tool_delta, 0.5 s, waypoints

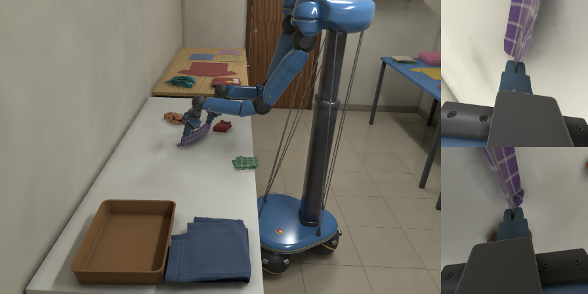R -52 854 2008, -30 92 26, -70 -40 59, 2. L -173 860 1850, -34 90 28, 69 44 -58, 2. Base. Camera 950, 1 45 89, 100 -2 0

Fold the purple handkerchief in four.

R500450510481501500503 L500546508517500500501 B500500500
